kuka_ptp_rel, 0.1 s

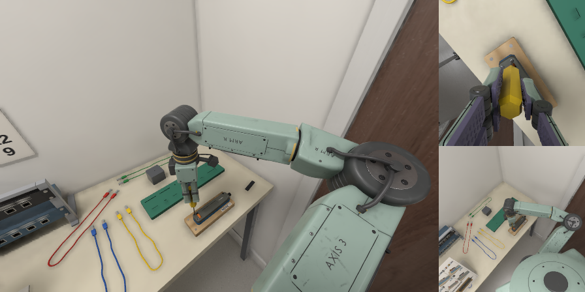R joints 75 111 -73 125 -63 91 153, 585 -43 156, 0 0 -100, 98 -18 0, 20. Torso joints 619. Base. Camera 240 -26 567, 79 -25 -57, -30 -95 0

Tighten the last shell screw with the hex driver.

PTP_REL {A1 0.02, A2 0.13, A3 0.23, A4 -0.14, A5 0.23, A6 0.16, A7 -0.06}
GRIP(0.0)
